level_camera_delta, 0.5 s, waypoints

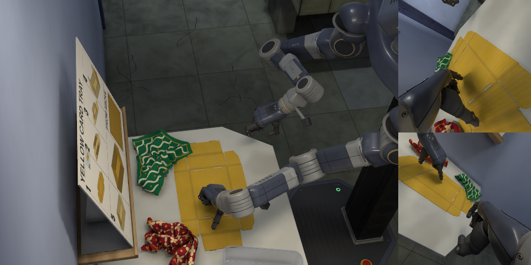R 221 1403 1091, -14 99 -2, -98 -14 -16, 29, tips 16 16 107, 16 78 108, 6 44 74, -10 40 66, -22 39 60. L 53 1459 841, -33 94 -8, 17 -3 -99, 72, tips 15 12 123, 15 -105 124, 6 -44 75, -10 -40 67, -22 -39 60. Base. Camera 1484, 1 79 62, 100 -1 0

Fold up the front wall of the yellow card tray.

R501500500500500500499t500500500i500500500m500500500r500500500l500500500 L500525500500500500500t500500500i500500501m500500500r500500500l500500501 B500500500
